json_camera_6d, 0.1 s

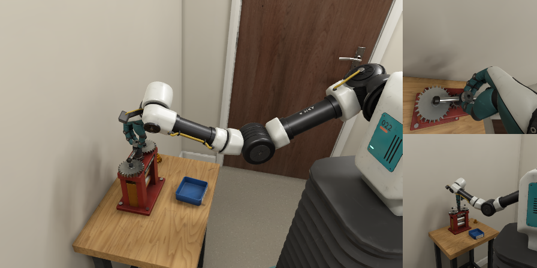R -212 27 896, -4 82 57, -74 -41 53, 19, tips 15 29 124, 24 63 124, 6 63 123, -10 40 61, -21 39 55. Base. Camera 789, 4 -82 -57
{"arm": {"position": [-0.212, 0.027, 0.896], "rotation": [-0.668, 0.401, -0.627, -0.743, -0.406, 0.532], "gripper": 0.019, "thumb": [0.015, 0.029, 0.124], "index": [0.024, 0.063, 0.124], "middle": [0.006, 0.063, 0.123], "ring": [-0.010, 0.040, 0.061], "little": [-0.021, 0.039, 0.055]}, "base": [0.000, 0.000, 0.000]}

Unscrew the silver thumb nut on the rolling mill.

{"arm": {"position": [-0.213, 0.026, 0.897], "rotation": [-0.230, 0.547, -0.805, -0.972, -0.162, 0.167], "gripper": 0.004, "thumb": [0.017, 0.055, 0.115], "index": [0.022, 0.050, 0.121], "middle": [0.005, 0.053, 0.120], "ring": [-0.010, 0.040, 0.059], "little": [-0.021, 0.039, 0.054]}, "base": [0.000, 0.000, 0.000]}
